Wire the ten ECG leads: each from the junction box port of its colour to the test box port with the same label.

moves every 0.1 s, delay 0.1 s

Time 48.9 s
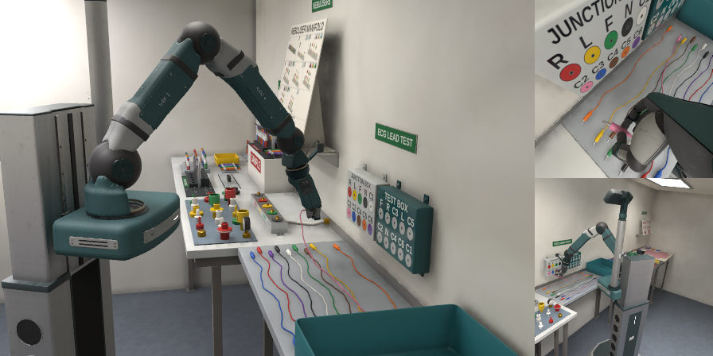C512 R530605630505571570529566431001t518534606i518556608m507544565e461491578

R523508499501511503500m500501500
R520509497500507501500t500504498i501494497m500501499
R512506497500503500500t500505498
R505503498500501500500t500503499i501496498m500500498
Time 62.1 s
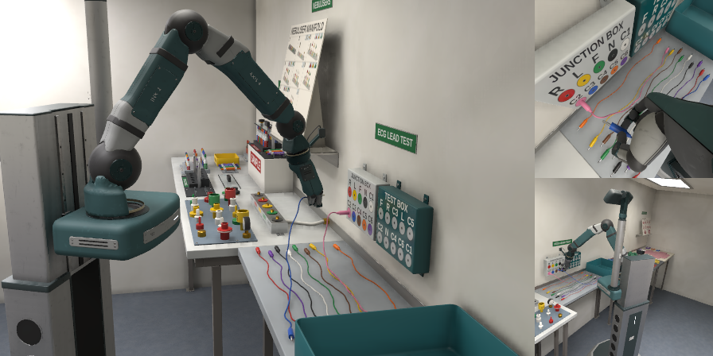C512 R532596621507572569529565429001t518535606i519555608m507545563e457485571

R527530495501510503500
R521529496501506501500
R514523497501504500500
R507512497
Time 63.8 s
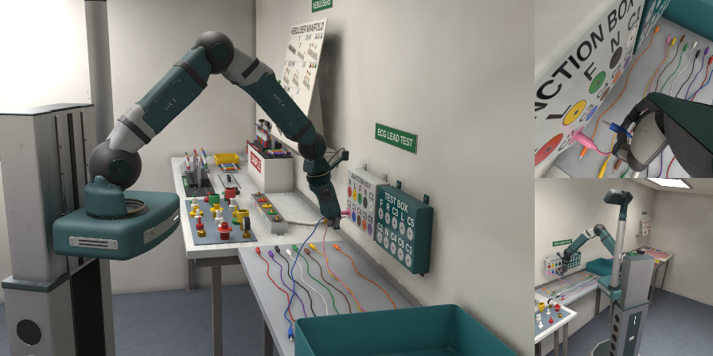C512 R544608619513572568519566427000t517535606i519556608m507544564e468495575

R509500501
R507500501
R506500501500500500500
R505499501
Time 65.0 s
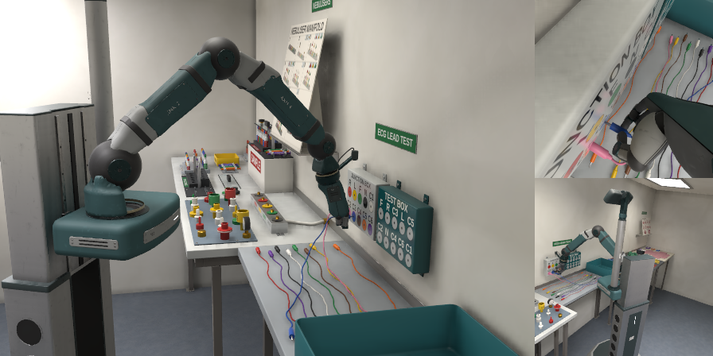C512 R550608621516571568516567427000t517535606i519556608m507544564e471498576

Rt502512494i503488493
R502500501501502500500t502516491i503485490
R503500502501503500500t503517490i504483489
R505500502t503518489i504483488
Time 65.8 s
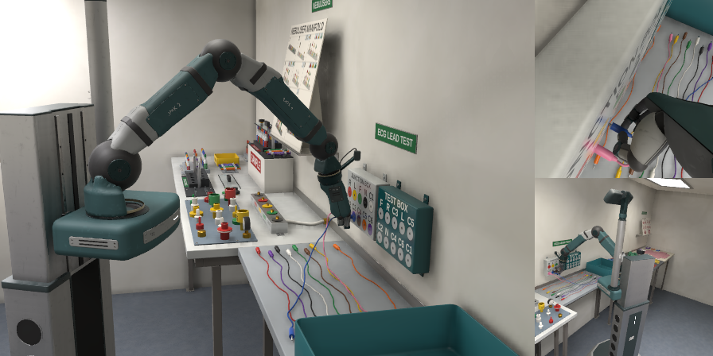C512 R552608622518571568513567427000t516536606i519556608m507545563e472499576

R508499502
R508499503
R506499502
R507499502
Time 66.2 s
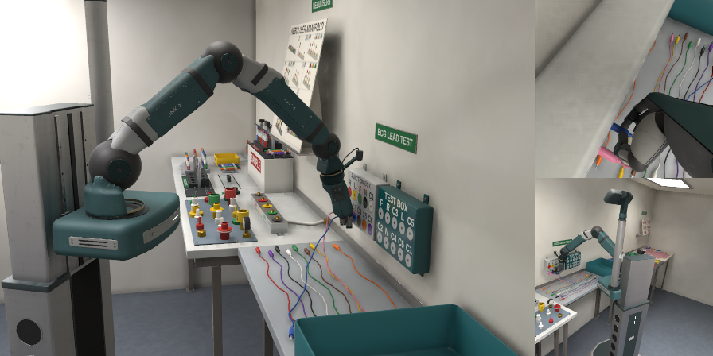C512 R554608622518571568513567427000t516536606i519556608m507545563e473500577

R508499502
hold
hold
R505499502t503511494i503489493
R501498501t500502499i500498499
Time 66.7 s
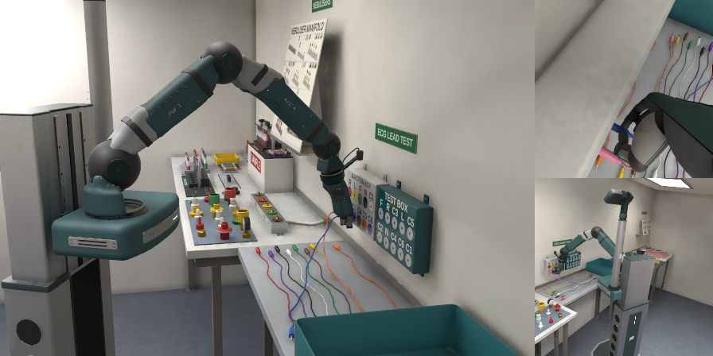C512 R554608622518571568513567427000t515536606i518556608m507545563e473500577

R496493496500499499500t500498500i500501500
R491487491499497499500t500496500i500503500
R483480490499493498500t500493501i499509499m500499502
R479477492498488496500t501494501i499509499m500499505
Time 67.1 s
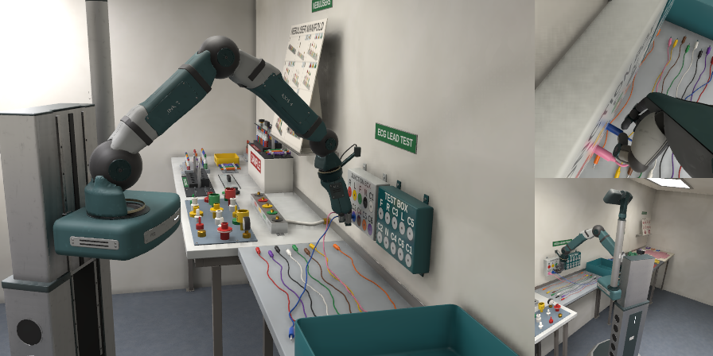C512 R551605620517571569516567427004t515533606i518558608m507545563e471497575

R480480498498485495500i499506499m500500506
R483484502498484494500t502499500i500501500m500500506
R485487506497483494500m499500506
R487489507497483494500m499499505
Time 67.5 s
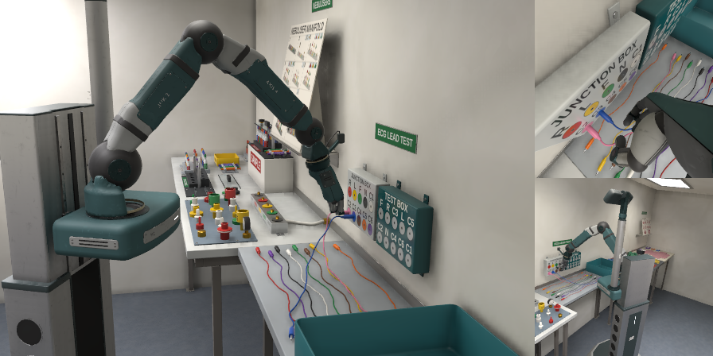C512 R543596619508572569537562431012t517529606i517566608m507544570e462489571

R488491508497483494500
R489493509497483493500
R490494509497483493500
R491495508496484493500
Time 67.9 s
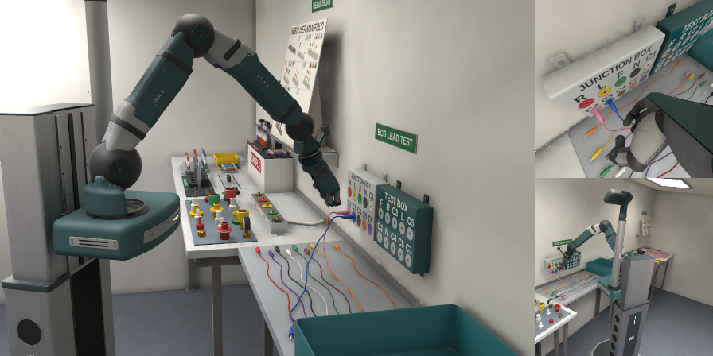C512 R537593622497575566562554442011t517529606i518566608m506543574e457485570

R492496508496484493500
R492497509496484493500
R493499509496484493500
R494500508496484493500
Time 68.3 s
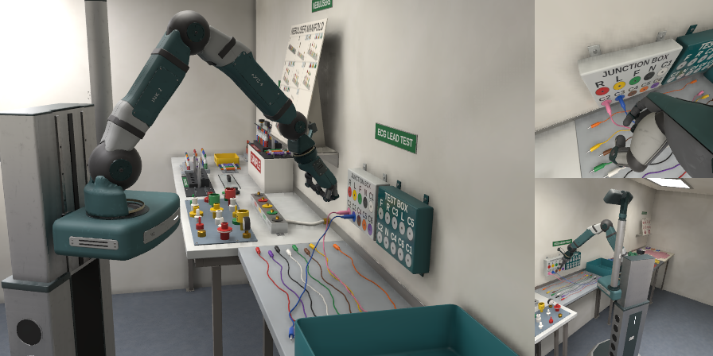C512 R534592625490579561577545455011t517529606i518566608m506543574e455484570

R494502508496484492500
R494503509496484492500
R494504509495484492500
R495506508495484492500
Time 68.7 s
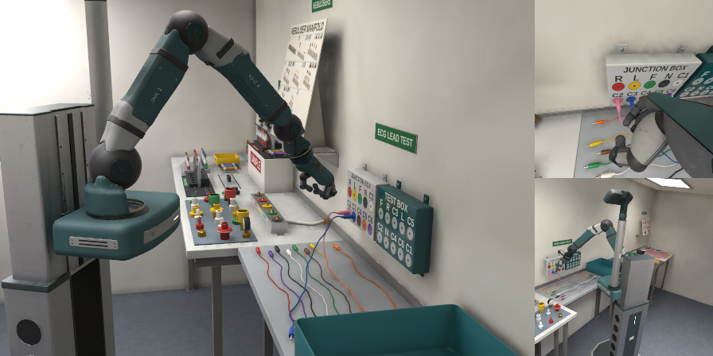C512 R531593629486584552592531475011t517529606i518566608m506543574e454484572

R495509508495485492500
R495511508495485492500
R495514508495485491500
R496518507495485491500
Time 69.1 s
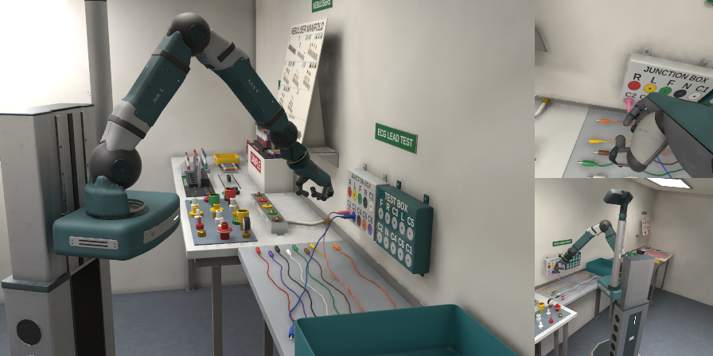C512 R529598631486590542598518495011t517529606i518566608m506543574e455485574

R496525507495485491500
R497531507495486491500
R497540507495487492500
R497547506495489493500
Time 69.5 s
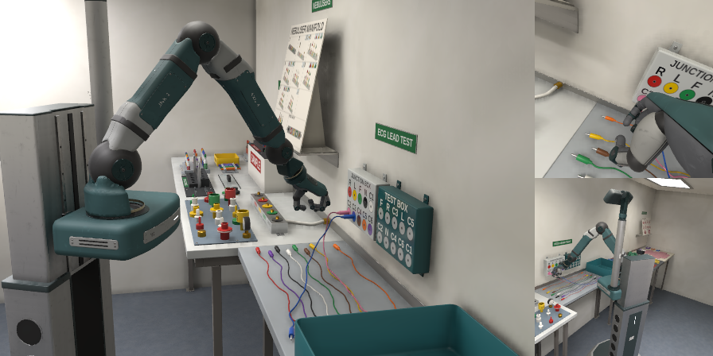C512 R528612634490594532599505516011t517529606i518566608m506543574e461491580

R498549504497492494500
R499546502498495496500
R499537500
R500526500
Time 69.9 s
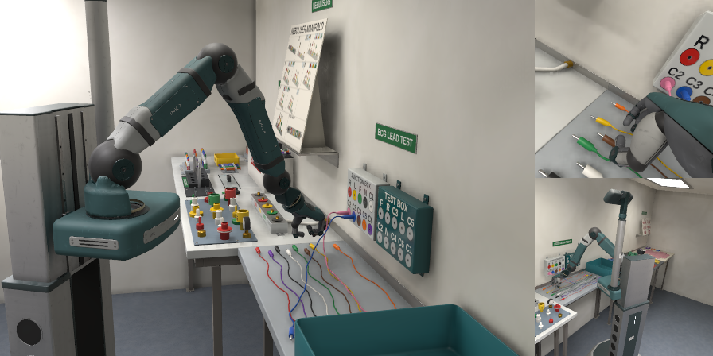C512 R527631635492596527597501524011t517529606i518566608m506543574e470503587

R500513500
hold
hold
hold
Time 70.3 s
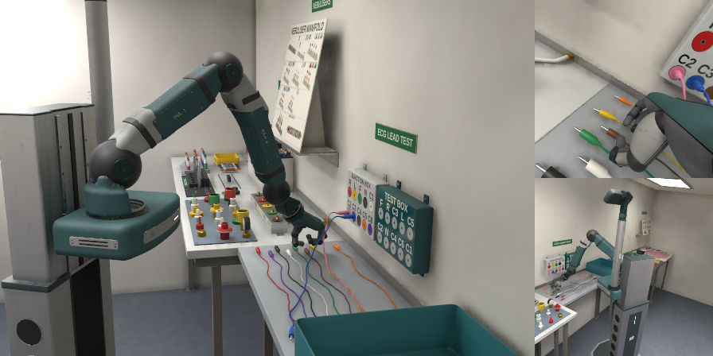C512 R527634635493596528597500524011t517529606i518566608m506543574e472506588

R501506499499499499500
R501511500499498499500
R501513500
R500512500
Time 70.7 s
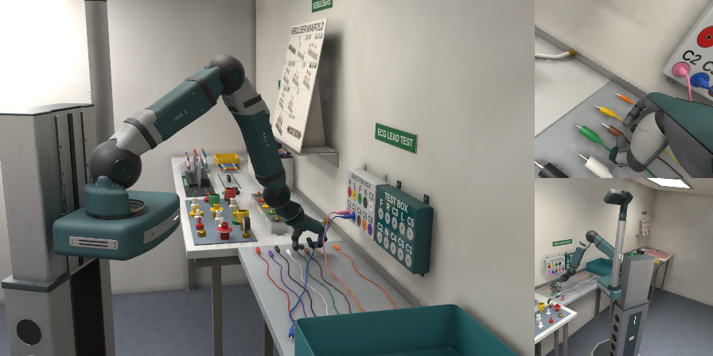C512 R528638635493596526597500526011t517529606i518566608m506543574e473509589

R500510499
R500507500500500500500
hold
hold
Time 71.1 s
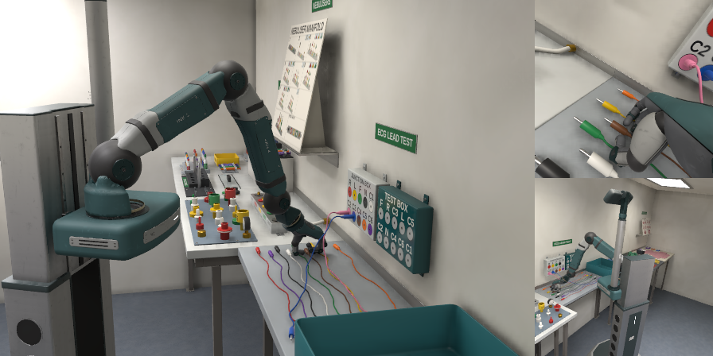C512 R528641635493596526597500526011t517529606i518566608m506543574e475511590

hold
hold
Rt500504500i500495500
hold
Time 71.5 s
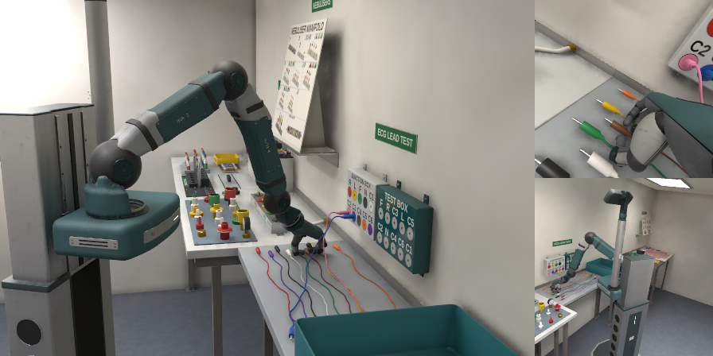C512 R528641635493596526597500526010t517529606i518565608m506543574e475511590

Rt500504500i500495500
Ri501495500
Rt500502500i501495500
Rt500499500i501495499
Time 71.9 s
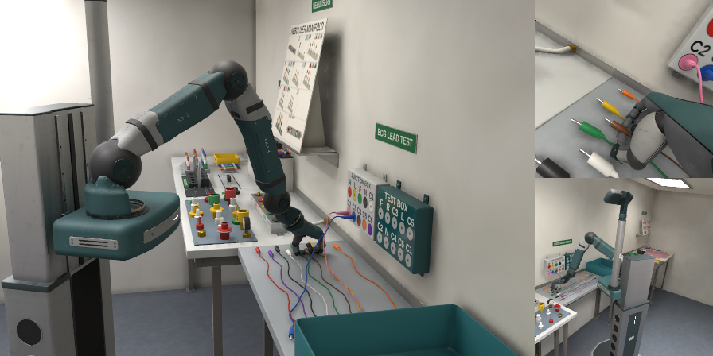C512 R528641635493596526597500526003t517533606i519559608m506543574e475511590

Rt500497500i500495500
Rt500501499i500498498
Rt501505498i501496497m500500498
Rt501508497i501495496m500500497
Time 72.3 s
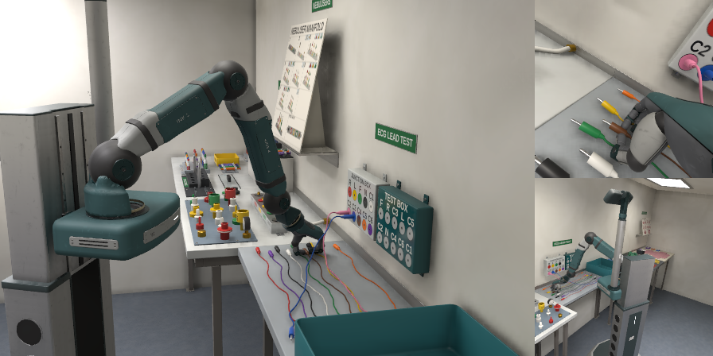C512 R528641635493596526597500526003t517532606i519556607m506543574e475511590

R498497501i501495498
R492490504502500498500i501494498m500500497
R483485508506501497500m500500497
R474484512510503497500m500500497
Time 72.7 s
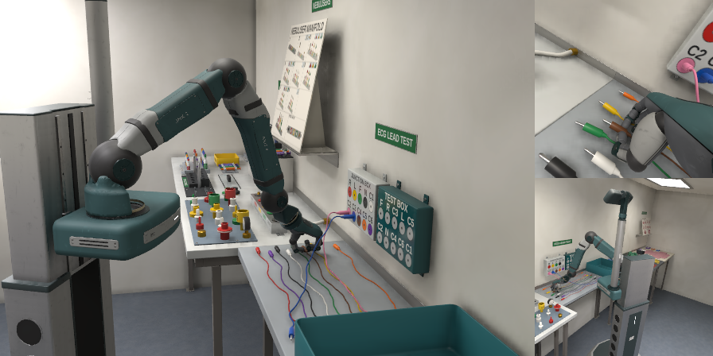C512 R524638637495595530597497525000t518535606i519556608m506544569e472508590

R473482511512506500500m500500497
R482476506511509505500
R492470500509512509500m501500497
R501467495506513511500
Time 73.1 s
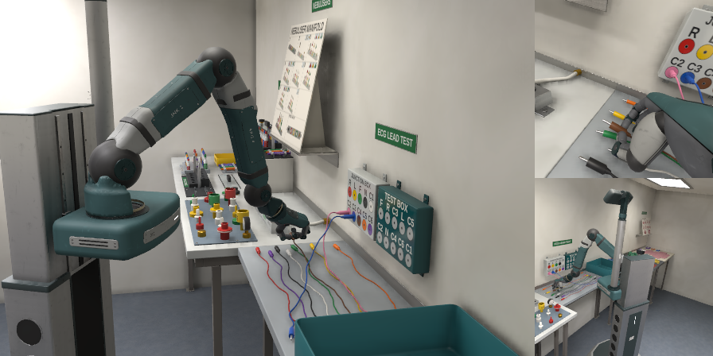C512 R517627639495589546599499512000t518535606i519556608m506544566e466500589

R506467492504513512500m500501497
R509468491502513512500
R510469489502513512500
R511469488501513512500
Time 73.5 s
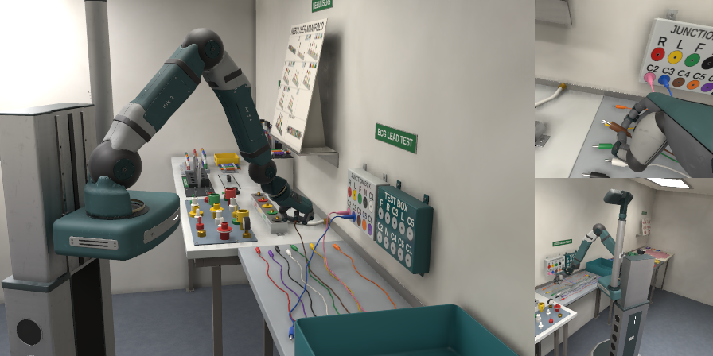C512 R520613636489585551598517493001t518535606i519556608m506545563e459491581

R511471487501513511500
R510473487501514511500
R509476486502514511500
R509478486502515510500
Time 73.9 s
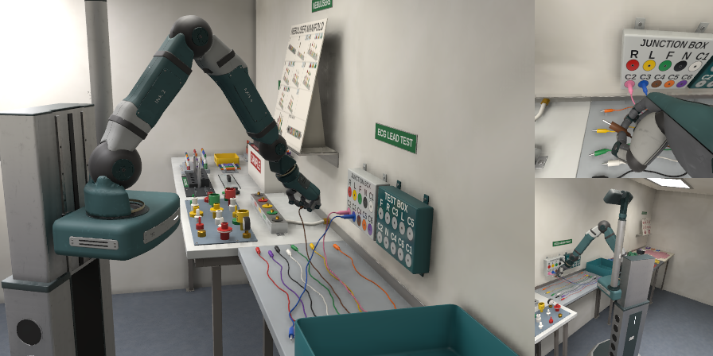C512 R524602631486582556591533474001t518535606i519556608m506545563e454485574

R508481486502515510500
R506484485501515510500
R505487485501515509500
R504490485502515508500
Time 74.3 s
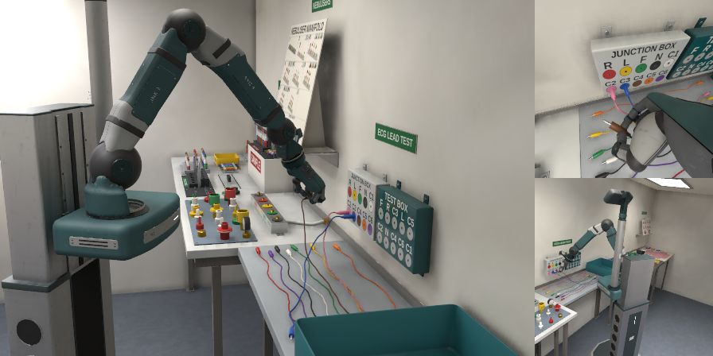C512 R526595626488579560579545458001t518535606i519556608m506545563e452483571

R504493486502515508500
R504495486502516508500
R504497486502516508500
R505500485502516507500
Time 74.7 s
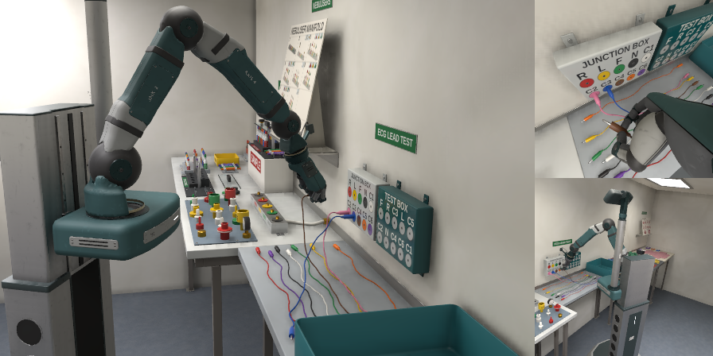C512 R528592620493576565561554443001t518535606i519556608m506545563e451481569

R506502486502516507500
R508504488502517507500
R512507488502517506500
R517512488501516506500
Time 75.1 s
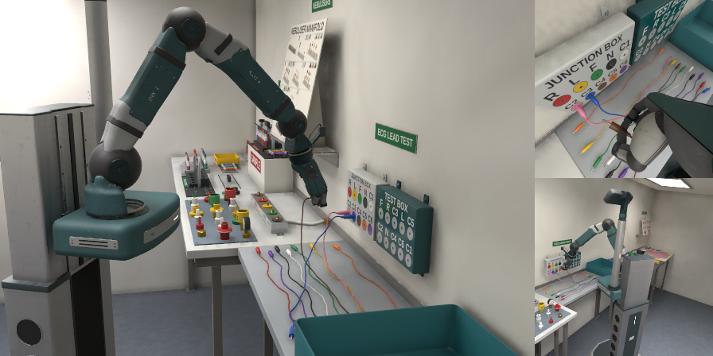C512 R532594614504574568537562431001t518535606i519556608m506545563e454483568

R521519489501515505500
R524528491501513504500
R522531492501509502500
R516527494500505501500
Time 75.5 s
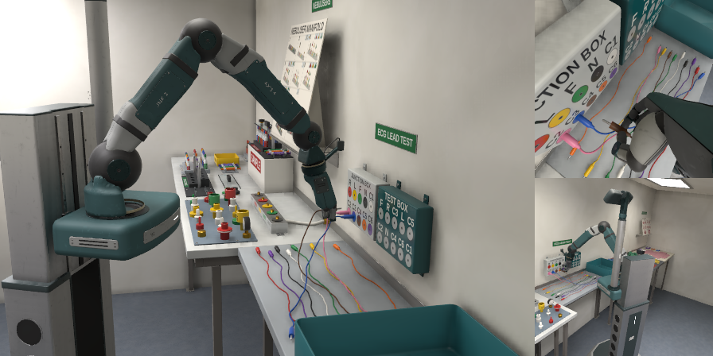C512 R540603611511573567520564426001t518535606i519556608m506545563e462488569

R510518496500503500500
R505508498
hold
hold
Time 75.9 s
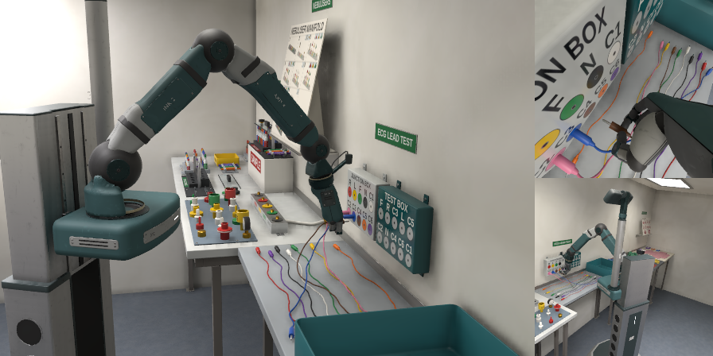C512 R544609610513573567517565426001t518535606i519556608m506545563e468493571

hold
hold
R504499500
R508499500
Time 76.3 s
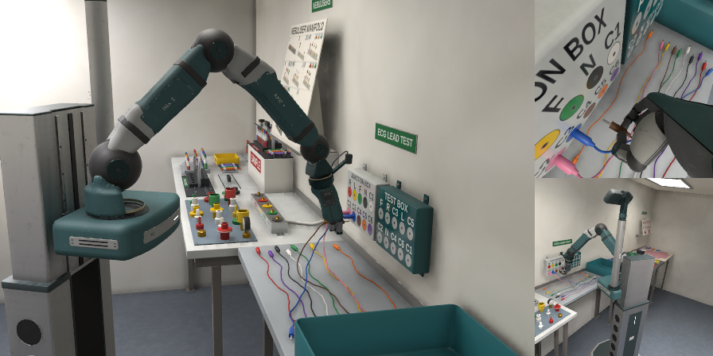C512 R545609610513573567517565426001t518535606i519556608m506545563e468493571

R511500500
R510500501
R509499502
R507500501
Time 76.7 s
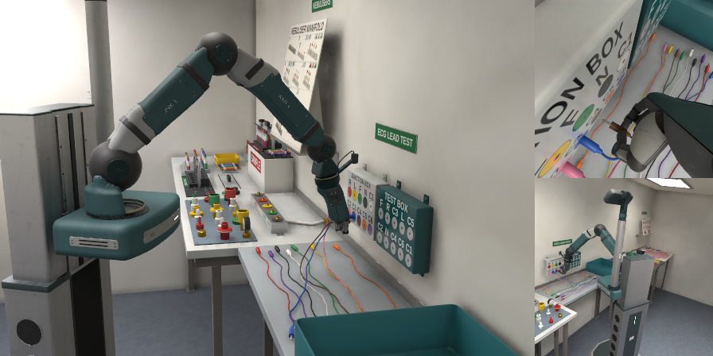C512 R549609610513573567517565426001t518535606i519556608m506545563e471496571

R506500501
R505500501
R505499501500501501500
R504499501500502501500
